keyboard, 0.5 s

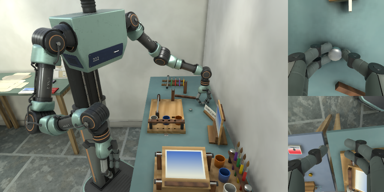R -154 575 497, 10 99 -5, 17 3 99, 29, tips 0 -24 146, 12 23 146, -12 23 146. L 386 744 1211, 0 100 0, -99 0 -13, 16, tips 0 17 145, 12 -15 146, -12 -16 146. Base. Camera 767, -3 48 88, 100 6 0

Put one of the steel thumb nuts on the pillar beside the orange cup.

L> a41 r76 s60 q19 x15
